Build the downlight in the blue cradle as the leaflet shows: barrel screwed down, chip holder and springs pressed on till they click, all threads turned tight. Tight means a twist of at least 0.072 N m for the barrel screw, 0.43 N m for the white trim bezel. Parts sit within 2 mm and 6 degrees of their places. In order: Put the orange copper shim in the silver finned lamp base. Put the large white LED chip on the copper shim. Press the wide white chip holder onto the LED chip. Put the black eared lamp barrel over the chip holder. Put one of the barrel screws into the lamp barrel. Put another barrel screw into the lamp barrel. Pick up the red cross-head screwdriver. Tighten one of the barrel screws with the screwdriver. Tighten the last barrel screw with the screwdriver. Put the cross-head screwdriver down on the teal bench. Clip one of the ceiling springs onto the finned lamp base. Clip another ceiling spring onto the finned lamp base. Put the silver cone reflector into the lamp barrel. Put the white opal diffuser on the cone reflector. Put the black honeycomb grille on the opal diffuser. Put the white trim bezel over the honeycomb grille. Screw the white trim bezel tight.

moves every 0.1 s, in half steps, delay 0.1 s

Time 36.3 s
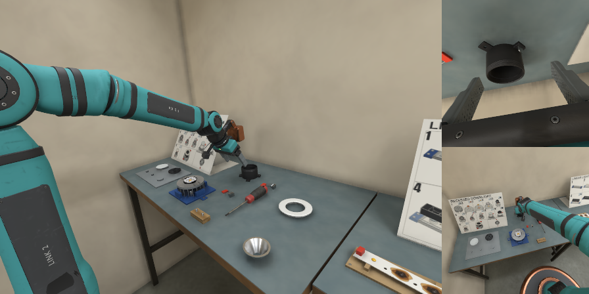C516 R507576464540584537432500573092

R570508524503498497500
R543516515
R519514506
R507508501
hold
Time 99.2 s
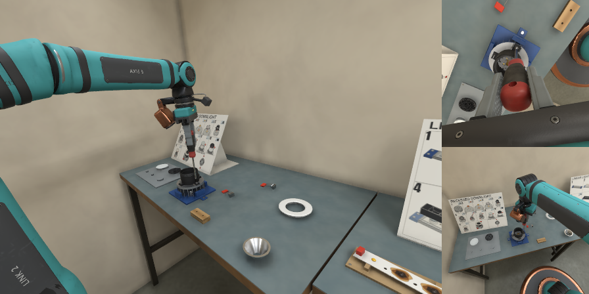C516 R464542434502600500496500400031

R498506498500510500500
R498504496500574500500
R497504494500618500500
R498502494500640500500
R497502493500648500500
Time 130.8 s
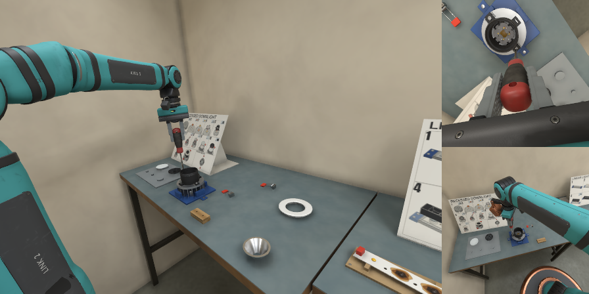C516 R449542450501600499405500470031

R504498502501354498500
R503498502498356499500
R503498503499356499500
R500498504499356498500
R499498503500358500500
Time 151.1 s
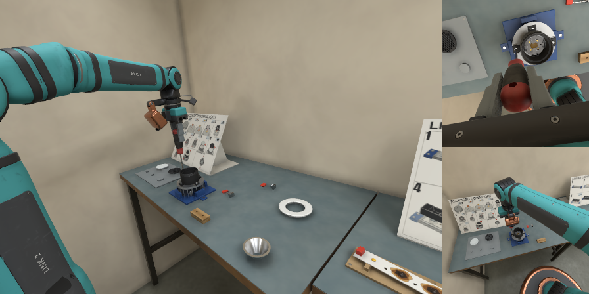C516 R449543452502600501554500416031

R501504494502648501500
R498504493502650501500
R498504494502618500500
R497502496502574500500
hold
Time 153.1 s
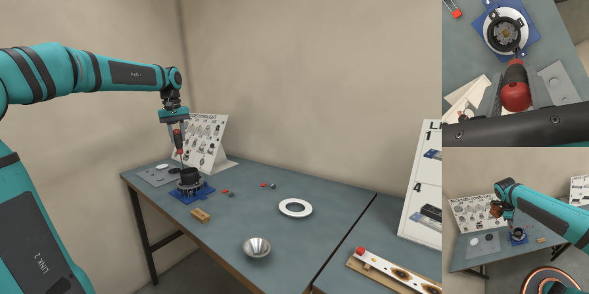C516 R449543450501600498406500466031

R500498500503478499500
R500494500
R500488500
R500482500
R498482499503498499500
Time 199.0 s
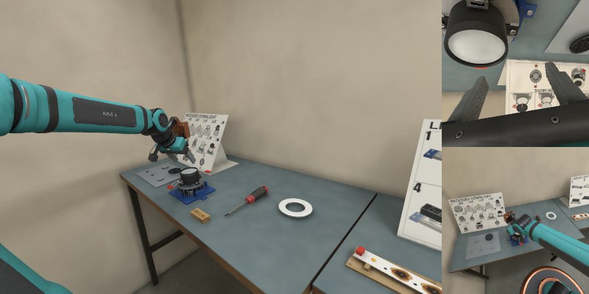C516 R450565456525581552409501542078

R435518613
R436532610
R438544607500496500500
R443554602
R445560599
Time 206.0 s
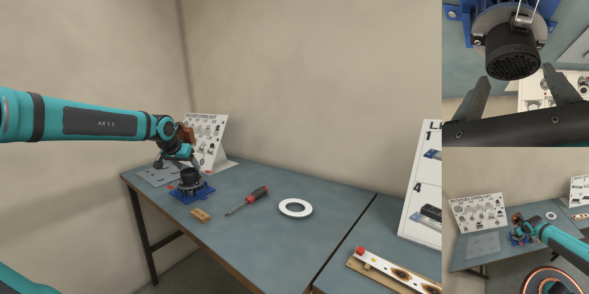C516 R457569444522582553408500538072

R535478479493498503538
R565484464489494505500
R590492450483492507500
R607494440479490506500
R615496436477490507500
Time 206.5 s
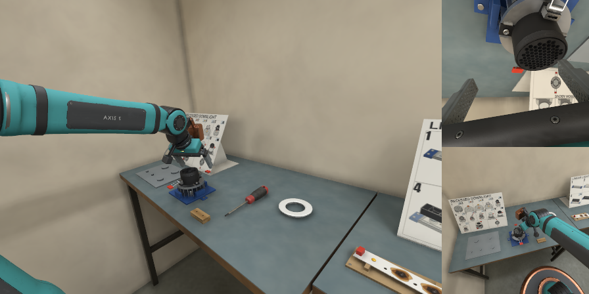C516 R467566438518586548407500535110

R618500433477490506500
R618504433477490506500
R621508432477490506500
R621512432475488506500
R619518432475488506500
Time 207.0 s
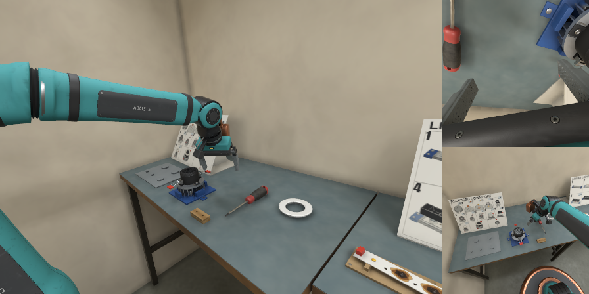C516 R491567425510593535404500528110

R619524430474490505500
R618530431476490504500
R617536432476490504500
R616540434476490504500
R614544434476490503500
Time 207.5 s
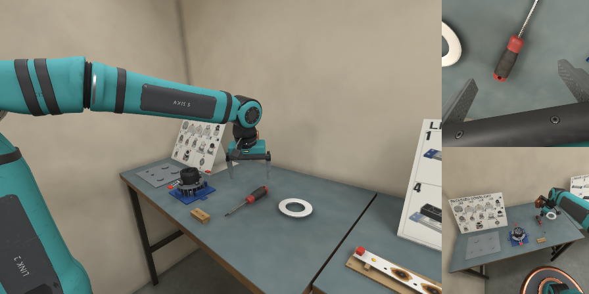C516 R517573411504598519402500520110

R615546435476490503500
R612548436476490503500
R605544441476490502500
R591542449480492501500
R565540462484494500500
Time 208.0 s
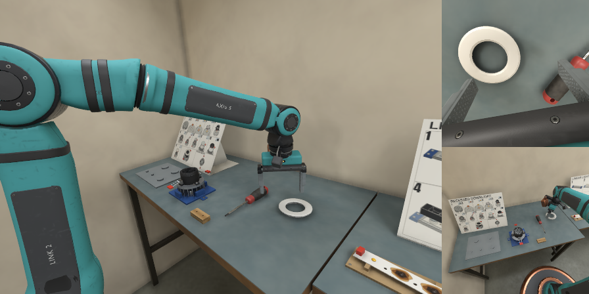C516 R537582400500600506401500514110

R541536476
R519526488
hold
hold
hold
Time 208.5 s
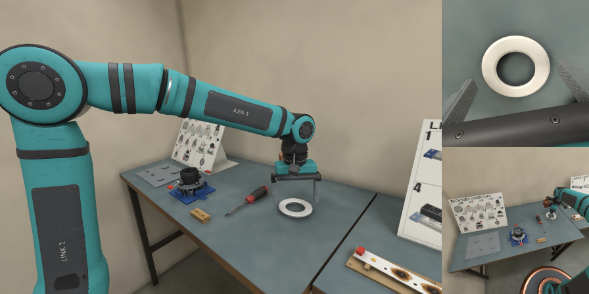C516 R545588396500600500401500512110

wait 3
R498496502
hold
hold
R498498500
hold
hold
R498512500
R498526500
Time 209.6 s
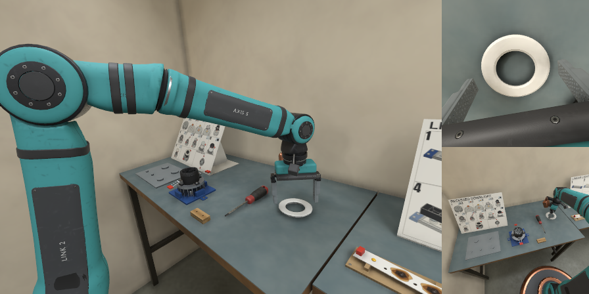C516 R545588396500600500401500512110

R498536500
R498536500
R498524500
hold
hold
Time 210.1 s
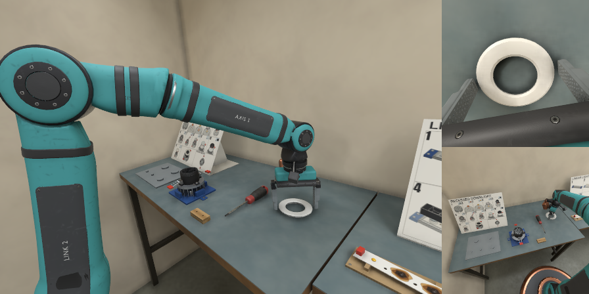C516 R544594396500600500401500512110

R498500500500500500460
R498498500500500500460
R498498500500500500460
R498498500500500500490
R498498500500500500490
R498498500500498500490
hold
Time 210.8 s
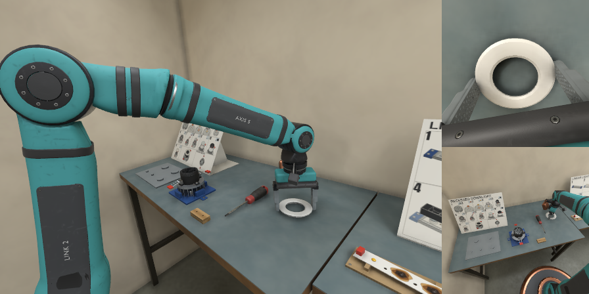C516 R544594396500600500401500512098

hold
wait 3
R498492498
R496482500
R483472508500490500500
R466462518500478500500
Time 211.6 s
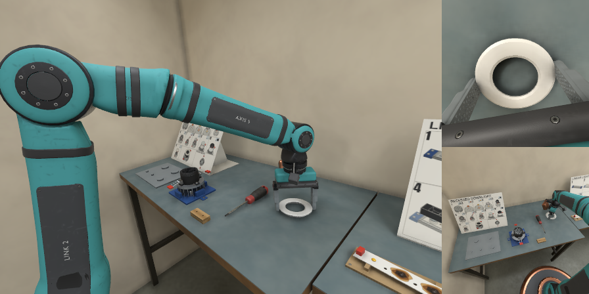C516 R544594396500600500401500511098

R441456530500462500500
R422452537500448500500
R411450545500440500500
R405448548500436500500
R404448548500436502500
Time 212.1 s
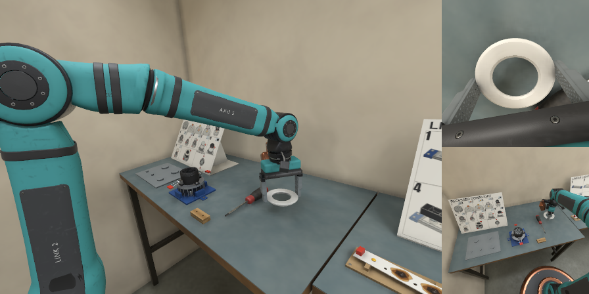C516 R532585403501600500402501481098

R404450549500436502500
R405452548501436503500
R404454549502436501500
R404456550502436501500
R404460549500436500500
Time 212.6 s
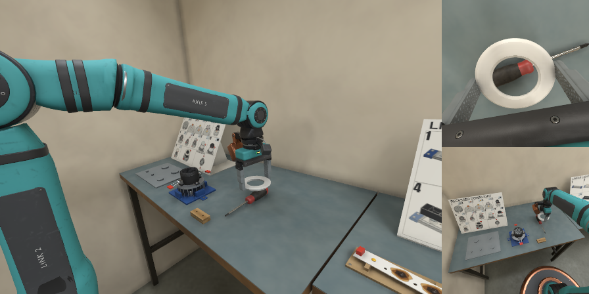C516 R515576412500600500417500444098

R404464548500436500500
R404470549499436501500
R404474548501436502500
R404478548501436502500
R405480548501436502500
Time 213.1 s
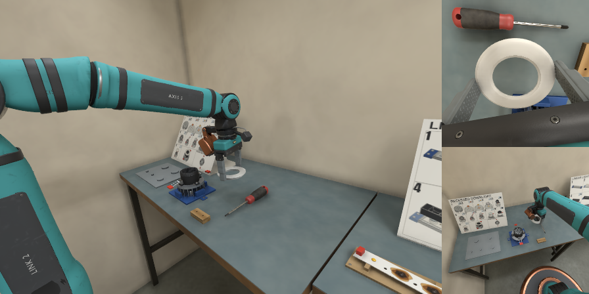C516 R496570422501600500450500413098

R404482549501436502500
R405488549501436502500
R403490548501434502500
R403492549500434502500
R403490548500436502500
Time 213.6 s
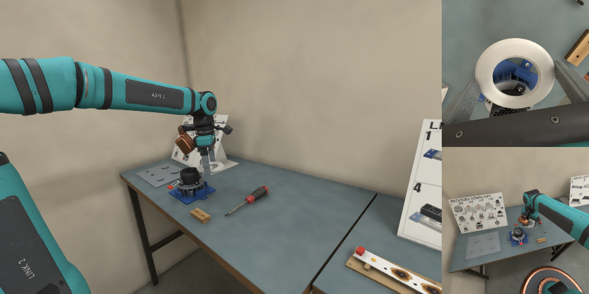C516 R475567433500600500497500400098

R407492548500438502500
R411494545500440500500
R430502535502452500500
R452512524502466501500
R474512512
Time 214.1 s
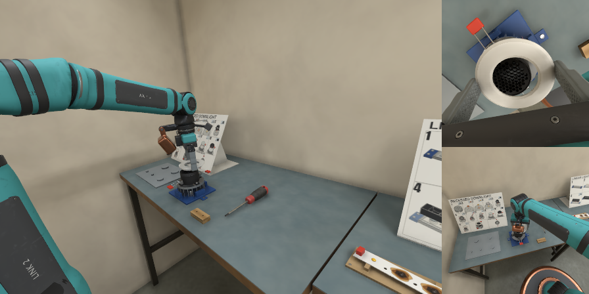C516 R459566441501600500534500406098

hold
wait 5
R499498497
hold
hold
R499506497
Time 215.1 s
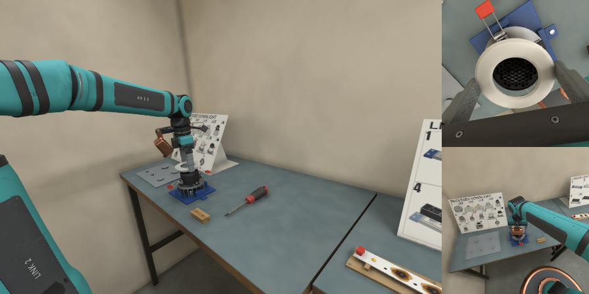C516 R456568443500600500541500409098

R501514498
R501518498
R501516498
R499512497
R499510497
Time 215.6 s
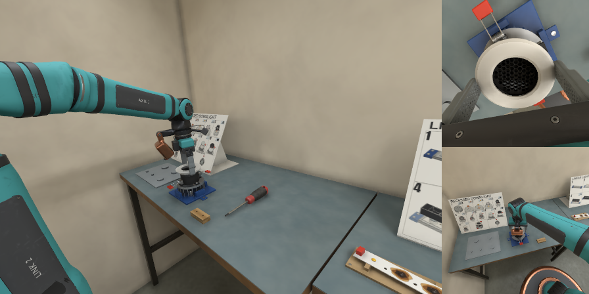C516 R456571443500600500541500409098

hold
hold
hold
R499500497500544500500
R499500497500588500500
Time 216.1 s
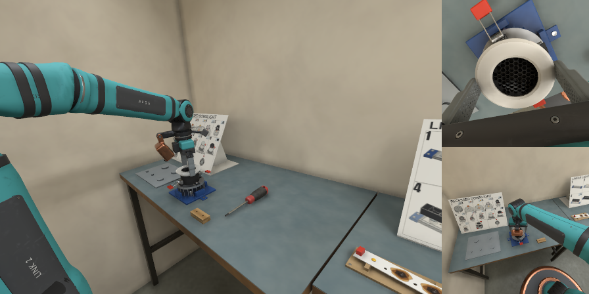C516 R456572442500600500541500409098

R501500498500624500500
R500500498500636500500
R500500498500642500500
R500500498500642500500
R499500498500644500500
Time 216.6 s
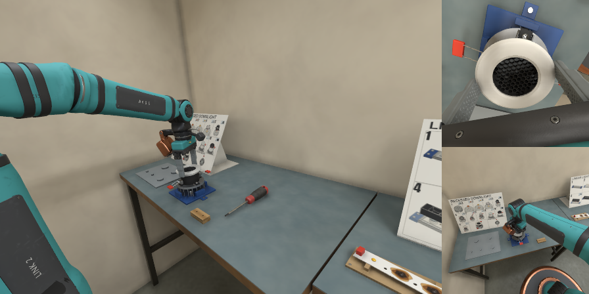C516 R456572442500600500459500409098

R499500498500642500500
R499500498500644500500
R500500497500642500500
R499500497500644500500
R501500498500642500500
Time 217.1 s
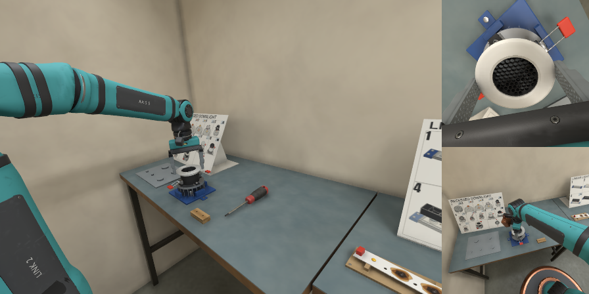C516 R456572443500600500401500484098

R500500498500644500500
R500500498500642500500
R499500498500644500500
R499500498500642500500
R499500499500644500500
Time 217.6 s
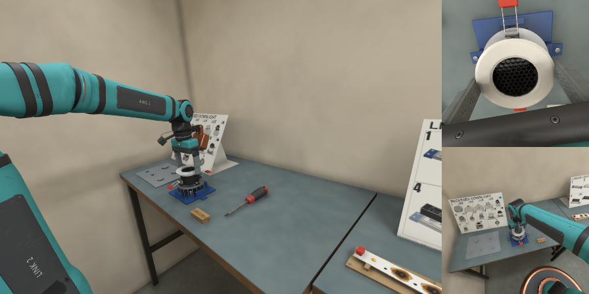C516 R456572442500600499433500574098

R500500497500642500500
R499500497500644500500
R499500498500642500500
R500500498500644500500
R500500498500642500500
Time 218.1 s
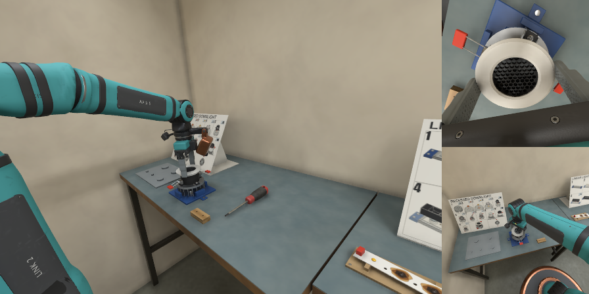C516 R456572442500600500525501597098

R499500498500644500500
R499500498499642498500
R499500499499644499500
R498500499500636500500
R498500499500600500500
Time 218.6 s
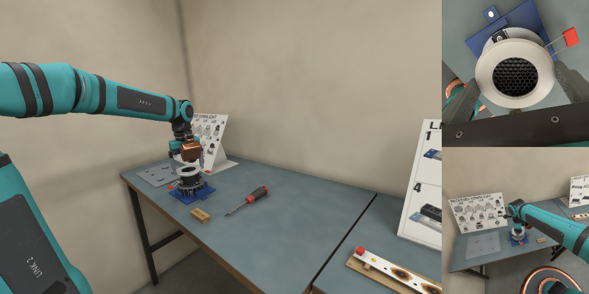C516 R456572442500600499595500533098

hold
R500500498500522500500
hold
hold
hold
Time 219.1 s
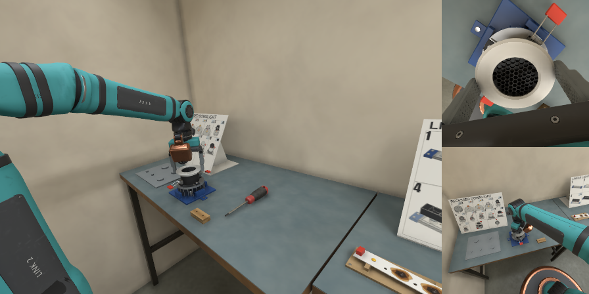C516 R456572442500600500600500499098

R500500498500500500511
hold
hold
hold
R498496498500476500500
R498496498500430500500
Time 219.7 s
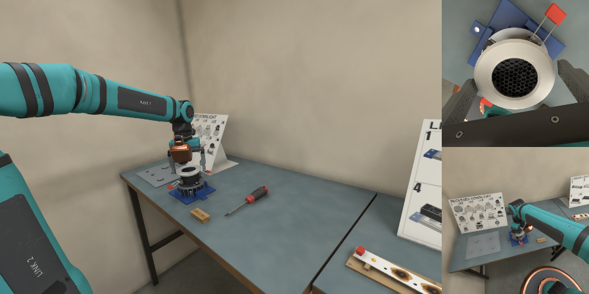C516 R456573442499600499600501499109

R498496498500388500500
R498496500502362500500
R498498499502354501500
R498498499500352500500
R500498497500352500500
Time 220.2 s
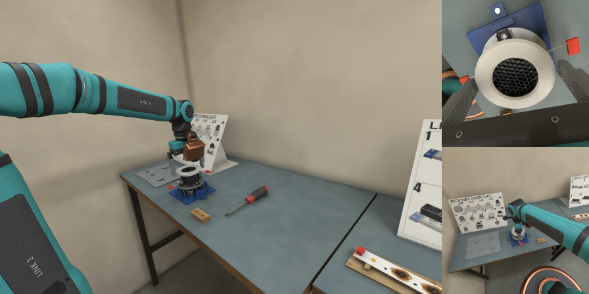C516 R456572443499600500570501571109

R500498497500350500500
R501496497500350500500
R499498498502350499500
R498498498502350500500
R498498498502350500500
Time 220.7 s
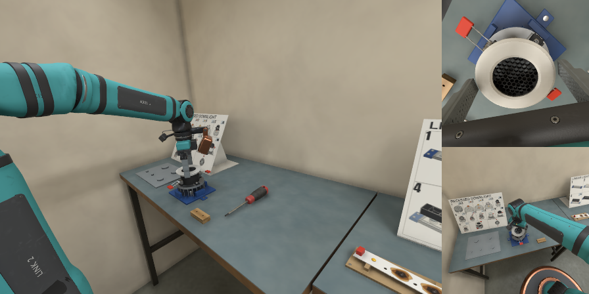C516 R456572442500600499484501599109

R499498497500350500500
R500498500500352500500
R499498499500352500500
R499498498500352500500
R499496498500350500500
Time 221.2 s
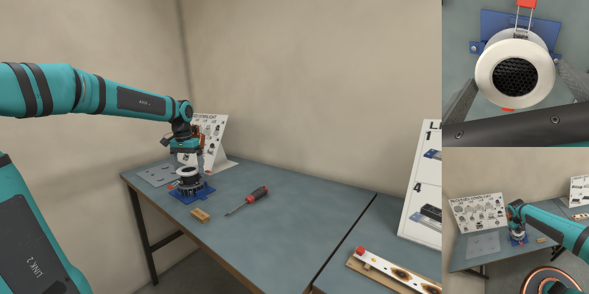C516 R456572443501600499407501536109

R500496498500350500500
R500498498500350502500
R501498498499350502500
R499498497500350500500
R498498499500350500500
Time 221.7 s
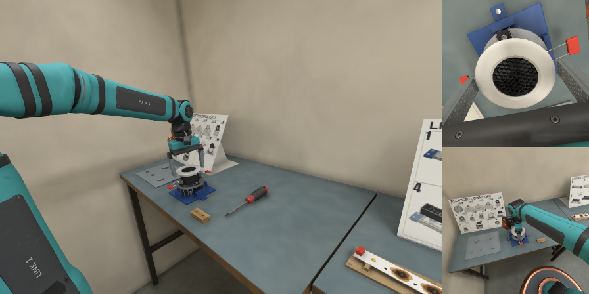C516 R456572442500600500422500437109

R499498498500376500460
R499498498500420500460
R499498498500462500460
R500498498500488500490
R500498498500500500490
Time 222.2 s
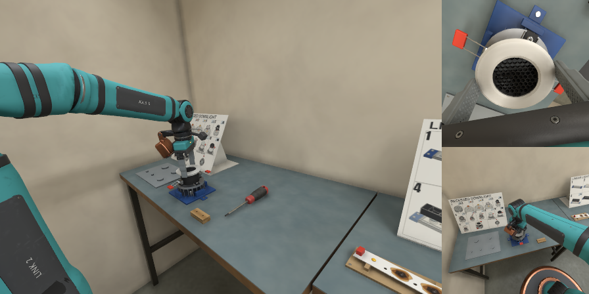C516 R456572442500600500487500401099

R500498498500510500490
R500498498500536500500
R500498498500578500500
R500500498500616500500
R499500498500638500500
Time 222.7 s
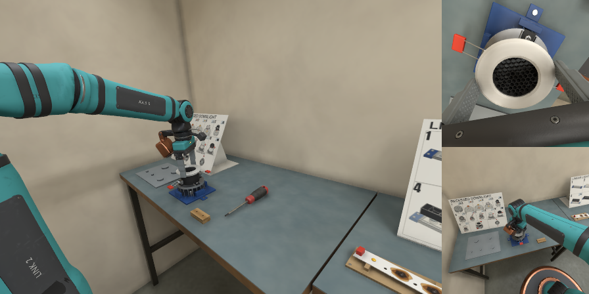C516 R456572442500600500472500404099

R499500498500644500500
R499500498500646500500
R498500499500648500500
R498500499500648500500
R499500498500648500500
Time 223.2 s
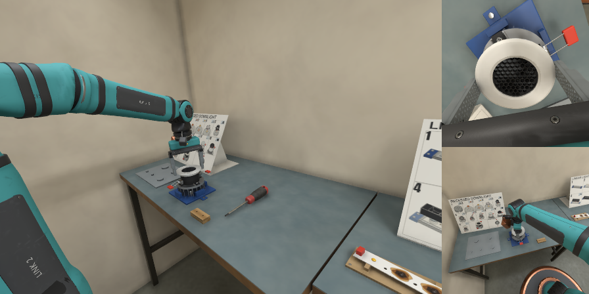C516 R456572442500600500404500471099

R500500498500648500500
R500500498502648500500
R499500498502648499500
R499500498502648499500
R499500499500648500500
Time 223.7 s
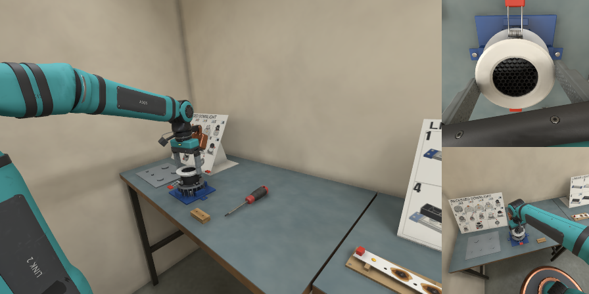C516 R456573442500600500426500567099

R498500499500648500500
R499500497500648500500
R498500498500648500500
R500500498500648500500
R500500498500648500500
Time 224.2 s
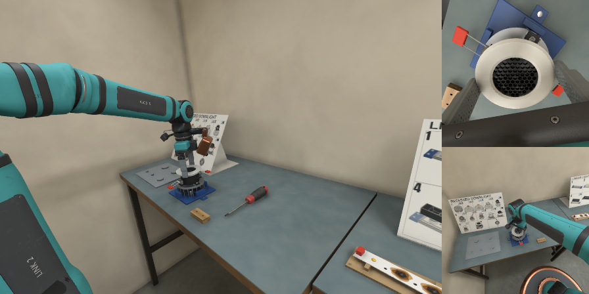C516 R456573442500600499520501598099

R499500498500648500500
R499500498500648500500
R499500499500648500500
R498500499500622500500
R499500497500578500500
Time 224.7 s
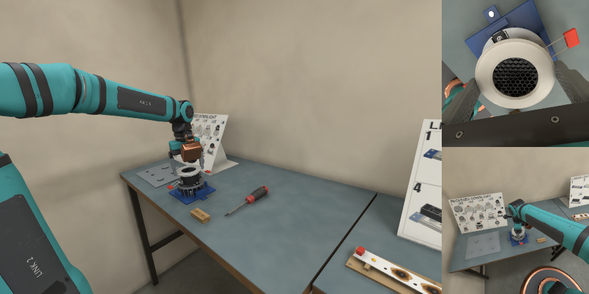C516 R456573442499600500594501533099

R498500498500538500500
hold
hold
hold
R500500498500498500510
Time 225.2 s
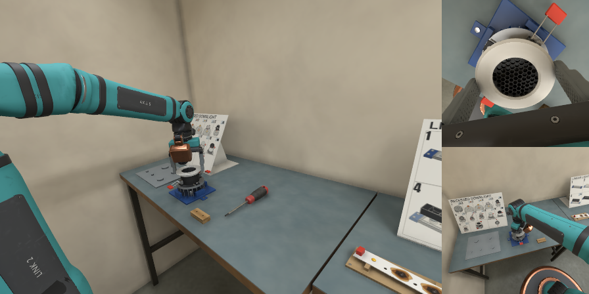C516 R456573442499600500600501498099

hold
hold
hold
R498496498500492500500
R498496498500456500500
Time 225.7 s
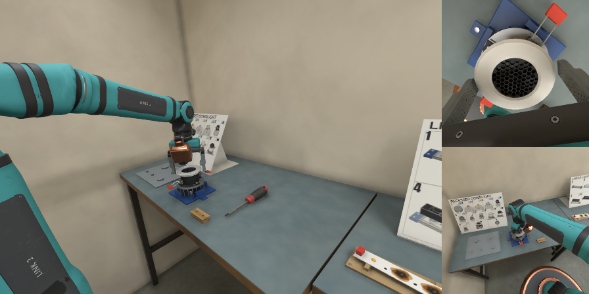C516 R456573442499600500600501499109

R498496498500412500500
R500496498500376500500
R500498498500360500500
R500498500500356500500
R498498499500354500500
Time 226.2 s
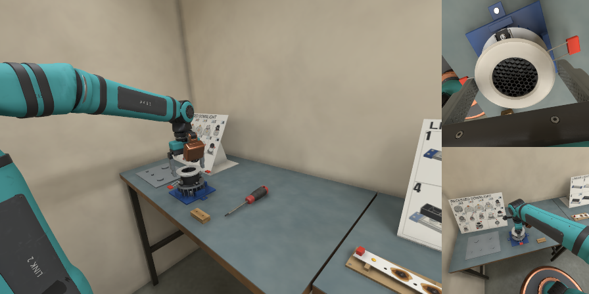C516 R456573442499600499579501562109

R499498499501354499500
R499498498502354499500
R499498498502354499500
R500496498500354500500
R500496498500354500500
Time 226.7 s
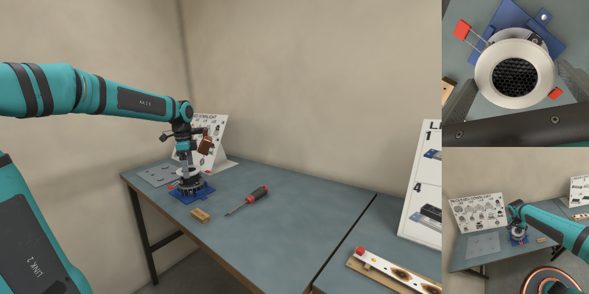C516 R456573443500600499488501599109

R498498498500354500500
R499498497500356500500
R498498499500356500500
R499498499500354500500
R499498498501354502500
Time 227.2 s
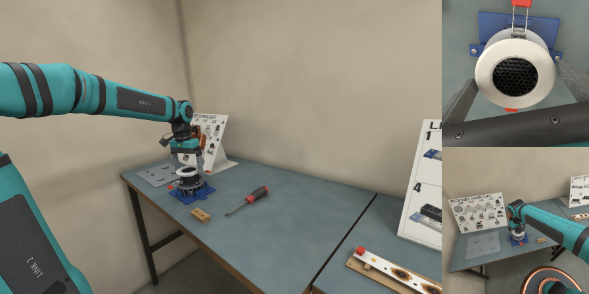C516 R456573443501600500410501543109

R499498498501354502500
R500498498500354502500
R500498498500354500500
R499498498500362500460
R499498497500400500460
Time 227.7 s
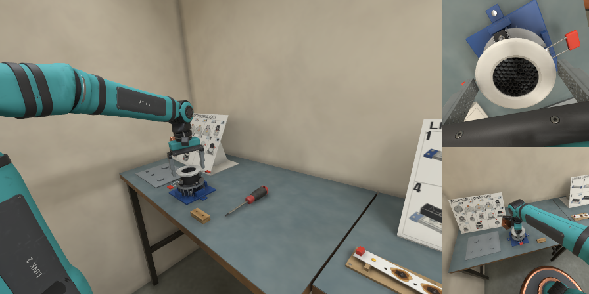C516 R456573443500600500417500445109

R498498499500444500460
R499498499500478500490
R499498498500496500490
R499498498500506500490
R499498498500518500500
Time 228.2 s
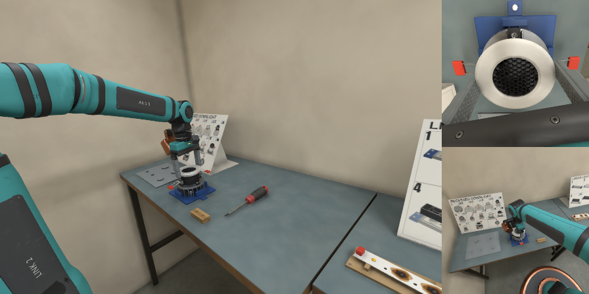C516 R456573442500600500439500420099

R499498498500556500500
R499498498500598500500
R500498497500630500500
R501498498500644500500
R501498498500646500500
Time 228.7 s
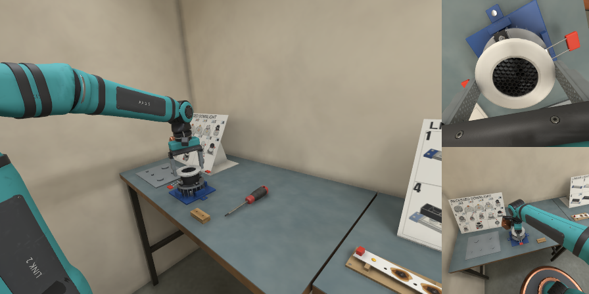C516 R456573442500600500407500462099

R501498498500648500500
R500498498500648500500
R500498498500648500500
R499498498500648500500
R499498498500650500500
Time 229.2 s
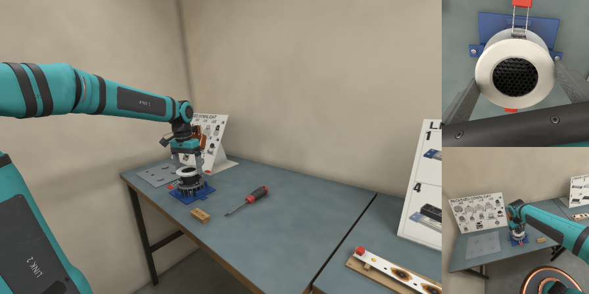C516 R456573442500600499427501568099

R499498499500650500500
R500498497501650498500
R501498498501648498500
R500498498500648498500
R500498498500648500500
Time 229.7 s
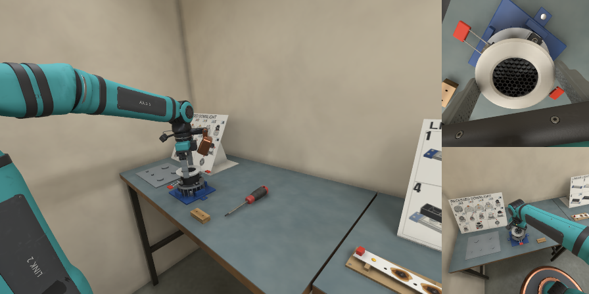C516 R456573442500600499512501599099

R500498498500642500500
R499498498500602500500
R499498498500558500500
hold
hold
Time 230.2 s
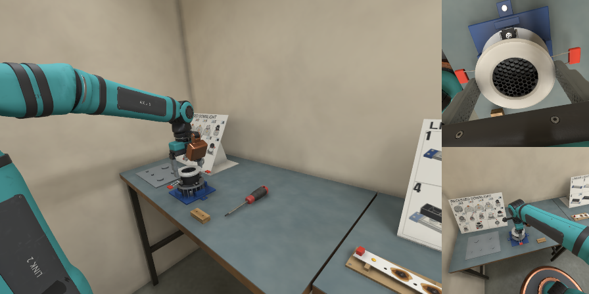C516 R456573442500600499575501566099

hold
hold
R500498500500498500500
R500498500500494500511
R500498500500492500500
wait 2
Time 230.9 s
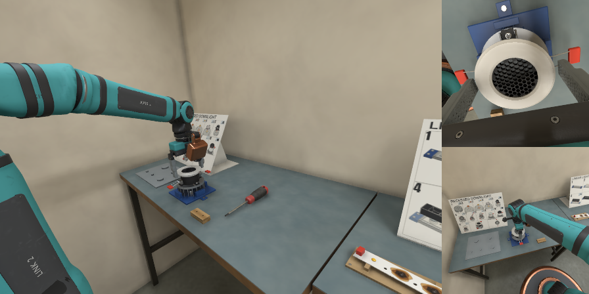C516 R456573443500600499574501567110

hold
hold
R500484497
R500468497
R500448497
R499434499
